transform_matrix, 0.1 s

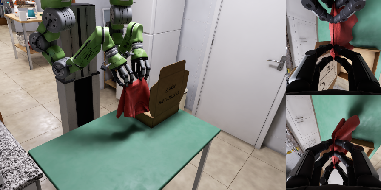R 418 -53 296, 49 22 -84, -86 1 -50, 3, tips 19 -7 147, 18 11 146, -18 6 148, -18 -4 147. L 416 51 295, 49 -22 -84, -86 1 -51, 0, tips 18 7 147, 18 -9 148, -18 -6 147, -18 10 146. Base. Camera 1087 -715 747, -57 67 -48, 73 68 7
right matrix: 0.108 -0.863 0.493 0.418 -0.974 0.006 0.224 -0.053 -0.197 -0.504 -0.841 0.296; gripper: 0.003; thumb: 0.019 -0.007 0.147; index: 0.018 0.011 0.146; middle: -0.018 0.006 0.148; ring: -0.018 -0.004 0.147
left matrix: -0.119 -0.863 0.491 0.416 -0.975 0.008 -0.222 0.051 0.187 -0.506 -0.842 0.295; gripper: 0.000; thumb: 0.018 0.007 0.147; index: 0.018 -0.009 0.148; middle: -0.018 -0.006 0.147; ring: -0.018 0.010 0.146
base: 0.000 0.000 0.000

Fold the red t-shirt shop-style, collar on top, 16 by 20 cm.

right matrix: 0.109 -0.863 0.493 0.418 -0.975 0.004 0.223 -0.052 -0.195 -0.505 -0.841 0.296; gripper: 0.000; thumb: 0.018 0.010 0.138; index: 0.018 -0.011 0.135; middle: -0.018 -0.021 0.133; ring: -0.018 0.022 0.132
left matrix: -0.119 -0.862 0.492 0.416 -0.975 0.007 -0.223 0.052 0.189 -0.507 -0.841 0.295; thumb: 0.019 -0.011 0.137; index: 0.018 0.019 0.133; middle: -0.018 0.019 0.132; ring: -0.018 -0.013 0.134
base: -0.017 0.055 0.000
